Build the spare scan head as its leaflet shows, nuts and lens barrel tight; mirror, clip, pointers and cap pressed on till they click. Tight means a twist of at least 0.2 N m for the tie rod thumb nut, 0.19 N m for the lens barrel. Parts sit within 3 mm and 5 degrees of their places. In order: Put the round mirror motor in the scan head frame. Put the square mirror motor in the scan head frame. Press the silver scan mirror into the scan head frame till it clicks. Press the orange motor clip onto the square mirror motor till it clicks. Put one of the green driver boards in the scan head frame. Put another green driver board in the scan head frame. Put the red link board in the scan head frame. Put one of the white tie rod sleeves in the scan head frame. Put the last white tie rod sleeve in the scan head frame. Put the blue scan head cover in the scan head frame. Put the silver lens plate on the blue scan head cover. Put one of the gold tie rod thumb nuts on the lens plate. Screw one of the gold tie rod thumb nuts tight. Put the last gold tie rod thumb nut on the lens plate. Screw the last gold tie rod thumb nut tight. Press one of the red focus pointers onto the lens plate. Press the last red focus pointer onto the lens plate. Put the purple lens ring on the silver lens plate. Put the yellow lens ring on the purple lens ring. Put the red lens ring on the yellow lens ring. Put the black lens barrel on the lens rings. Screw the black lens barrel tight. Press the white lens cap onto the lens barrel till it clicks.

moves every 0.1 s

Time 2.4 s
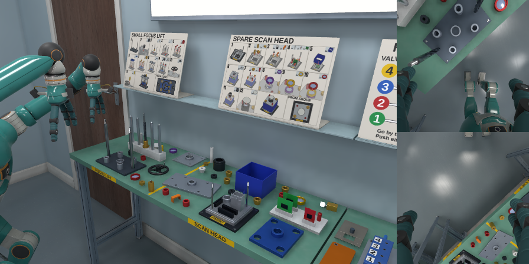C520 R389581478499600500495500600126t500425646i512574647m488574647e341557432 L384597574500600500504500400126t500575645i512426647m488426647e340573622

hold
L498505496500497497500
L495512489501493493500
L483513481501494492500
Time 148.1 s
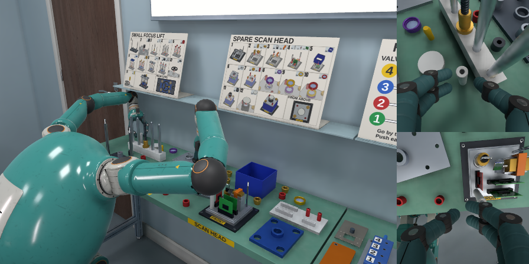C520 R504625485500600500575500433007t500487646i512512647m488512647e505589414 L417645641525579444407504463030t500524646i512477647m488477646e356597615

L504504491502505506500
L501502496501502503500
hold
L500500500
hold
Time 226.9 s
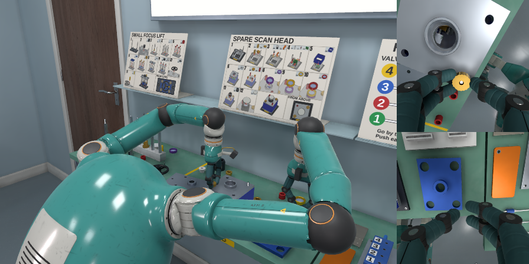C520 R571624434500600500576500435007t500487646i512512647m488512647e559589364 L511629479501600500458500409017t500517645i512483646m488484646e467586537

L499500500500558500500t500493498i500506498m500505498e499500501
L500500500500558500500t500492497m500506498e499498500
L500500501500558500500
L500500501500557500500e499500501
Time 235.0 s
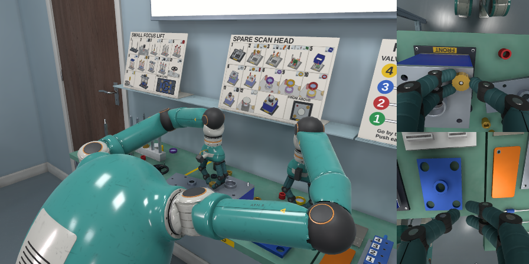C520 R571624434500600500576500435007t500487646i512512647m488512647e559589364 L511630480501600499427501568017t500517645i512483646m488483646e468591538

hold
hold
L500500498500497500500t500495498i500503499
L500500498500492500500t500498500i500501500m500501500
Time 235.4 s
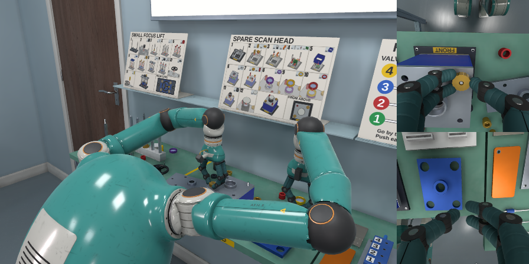C520 R571624434500600500576500435007t500487646i512512647m488512647e559589364 L511630480501600500426501567017t500517645i512483646m488483646e468591538

L499500498500476500500t500501500i500499500m500499500
L499500498499458500500t500502500i500498500m500498500e495489501
L500501499499448500500i500498500
L500500500500445500500
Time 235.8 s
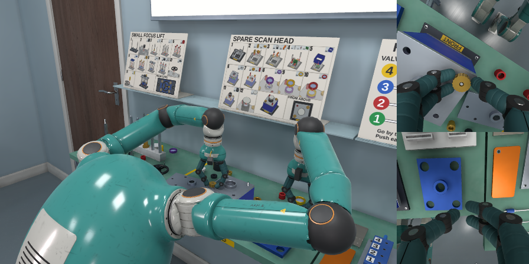C520 R571624434500600500576500435007t500487646i512512647m488512647e559589364 L511630480501600499401501511021t500520645i512481646m488481646e467588538

L500500500500444500500
L500500499500444500500e495484497
L500500499500443500500
L501499500500444500500
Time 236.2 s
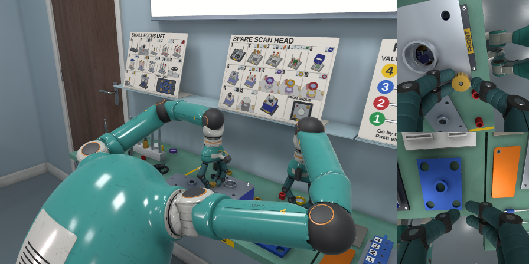C520 R571624434500600500576500435007t500487646i512512647m488512647e559589364 L511630479501600500418501442022t500520645i512481646m488481646e465582537

L501500500499444500500
L501500500499444500500
L500500500500444500500e494483495
L501500500500443500500t500501500m500499500
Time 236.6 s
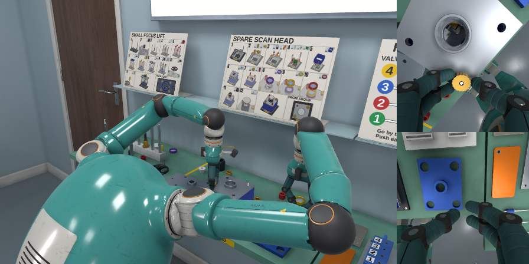C520 R571624434500600500576500435007t500487646i512512647m488512647e559589364 L512630479501600500498500400022t500520645i512481646m488481646e463576535

L501500500500443500500
L501500501500444500500
L501499501500444500500i500499500
L501499501499444500500e496492498
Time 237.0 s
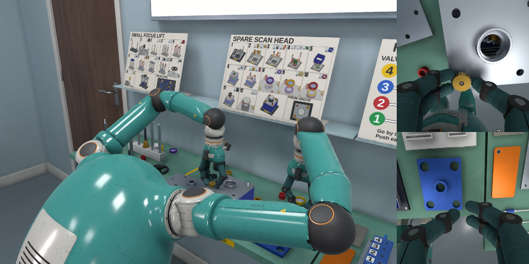C520 R571624434500600500576500435007t500487646i512512647m488512647e559589364 L512630479501600500573499431023t500521645i512480646m488480646e461570533

L500500501500444500500t500501500e499500501
L500501501500444500500e500501501
L500500500500444500500e500500500
L500499501500444500500e499499500
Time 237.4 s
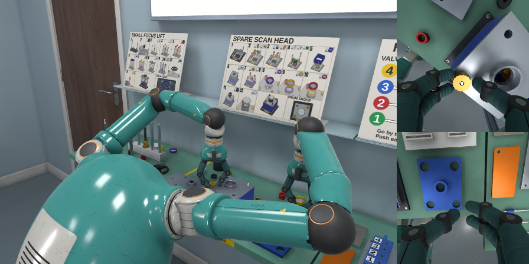C520 R571624434500600500576500435007t500487646i512512647m488512647e559589364 L512630480501600499600499508024t500521645i512480646m488480646e460570533

L500500501500444500500e499499500
L500500501500444500500e499498500
L500500501500444500500e500502502
L499500501499443500500
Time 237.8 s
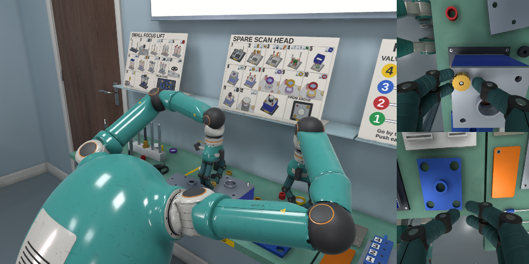C520 R571624434500600500576500435007t500487646i512512647m488512647e559589364 L512630480501600500562500579025t500521645i512480646m488480646e460569534

L499501500499443500500e499500501
L499500500500444500500
L499500500500444501500
L499499500500448500500
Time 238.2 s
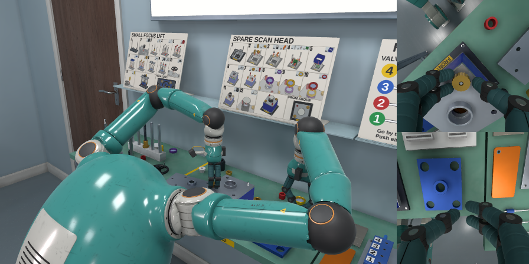C520 R571624434500600500576500435007t500487646i512512647m488512647e559589364 L512630480501600500483501599025t500521645i512480646m488480646e459567532

L500500500500467500500
L500500500500488500500
hold
hold
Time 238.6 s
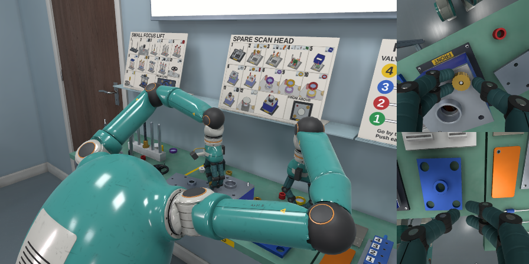C520 R571624434500600500576500435007t500487646i512512647m488512647e559589364 L512630480501600500464501593025t500521645i512480646m488480646e458564531

L500500500500502500500t500497500i500503500m500504500
L500500500500508500500t500496500i500504500
L500501500500524500500m500504500
L500501500500542500500t500496500i500504500m500499500
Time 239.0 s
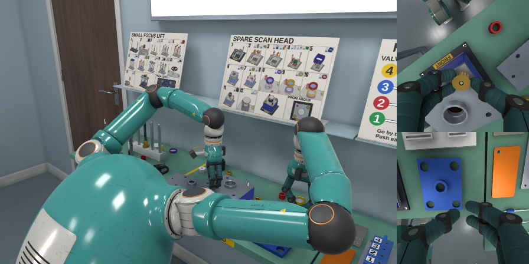C520 R571624434500600500576500435007t500487646i512512647m488512647e559589364 L512630480501600500489501599019t500518645i512482646m488483647e458566532

L501500500500552501500t500497499i500502499m500503499
L501500500500555501500t500488496i500509497m500510497
L501500499500556500500t500480490i500516493m500518493
L501500499500557499500t500478489i500517493m500519492
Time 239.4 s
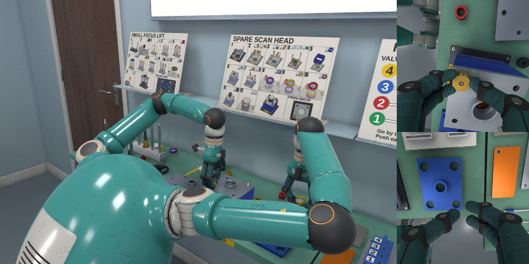C520 R571624434500600500576500435007t500487646i512512647m488512647e559589364 L512630480501600499564500577015t500516645i512484646m488484646e462573535

L500500499500557500500t500478489i500517493
L500499498500556500500m500518493
L500499498500556500500
L500499498500557500500
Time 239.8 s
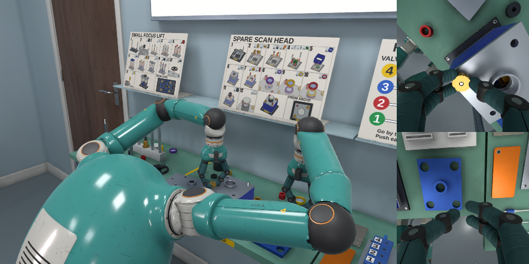C520 R571624434500600500576500435007t500487646i512512647m488512647e559589364 L512630480501600499600500504015t500516644i512484646m488484646e465580536

L499499498500557500500e505510500
L499499498500556500500
L499499498500557500500
L499499498500557500500e503508501
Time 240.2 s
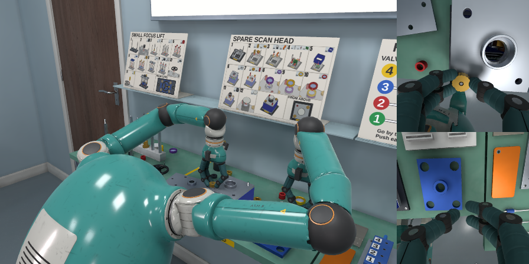C520 R571624434500600500576500435007t500487646i512512647m488512647e559589364 L512630480500600500577500436015t500516644i512484646m488484646e467586537

L498499498500556500500e500500500
L498500499500556500500
L498499499499557500500e499500501
L498499499499557500500e497495501
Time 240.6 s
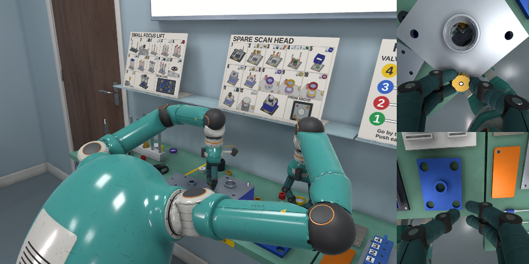C520 R571624434500600500576500435007t500487646i512512647m488512647e559590364 L512630479501600499493500400015t500516644i512484646m488484646e467587537

L498499500500556500500
L499499500500557500500e500500500
L499499500500557500500e499500501
L499499500500556500500e500502501
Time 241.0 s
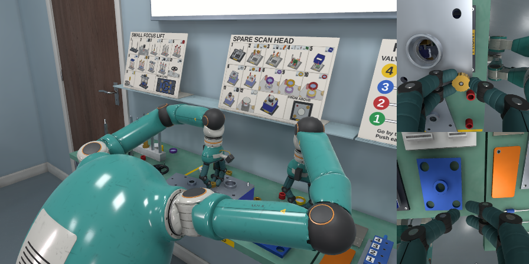C520 R571624434500600500576500435007t500487646i512512647m488512647e559589364 L511630479501600500421501438015t500516644i512484646m488484646e467586537

L499499500500556500500e498497501
L499499500500556500500
L500499501500557500500e498498501
L500499501500557501500e499498500
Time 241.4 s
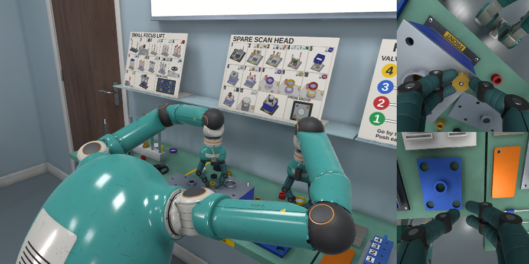C520 R571624434500600500576500435007t500487646i512512647m488512647e559589364 L511630480501600500401501517015t500516644i512484646m488484646e467587537

L500499500500556500500
L500499500500553500500
L500499500500534500500
hold
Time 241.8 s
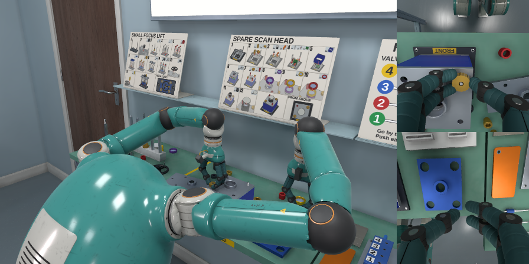C520 R571624434500600500576500435007t500487646i512512647m488512647e559589364 L511630480501600500428501570015t500516644i512484646m488484646e468590538

hold
hold
L500499499500504500500
L500499499500507500500
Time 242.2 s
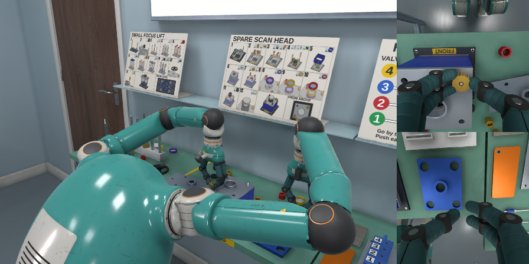C520 R571624434500600500576500435007t500487646i512512647m488512647e559589364 L511630480501600500430501572015t500516644i512484646m488484646e468590538

L500499499500508501500
L500499499500508501500
L500499499500506500500
hold
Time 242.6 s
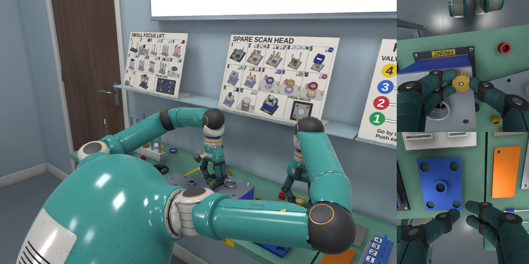C520 R571624434500600500576500435007t500487646i512512647m488512647e559589364 L511630480501600500436501577015t500516644i512484646m488484646e468591538

hold
Lt500484493i500513496m500514495
Lt500494498i500504499m500505499
Lt500501500i500499500m500499500
Lt500502500i500498500m500498500
Lt500502500i500497500m500496500
Lt500502500
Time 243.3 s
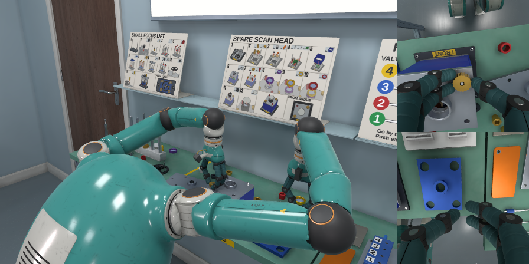C520 R571624434500600500576500435007t500487646i512512647m488512647e559589364 L511630480501600500437501578022t500520645i512482646m488482647e468591537

Lt500501499m500498499
hold
Lt500501500i500498500m500498500
hold
Lt500502501
Li500499500m500499500
L500498500
L500491500
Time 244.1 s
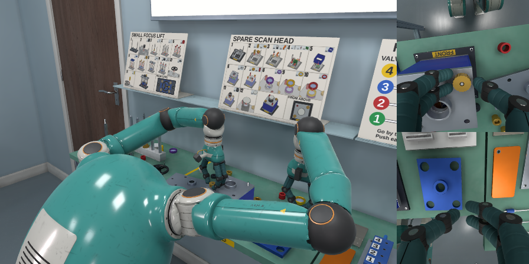C520 R571624434500600500576500435007t500487646i512512647m488512647e559589364 L511630480501600500437501578027t500523645i512478647m488478646e468590537

L499483500500499500500
L492483501500495500500
L483487502500489500500
L473492504500481500500
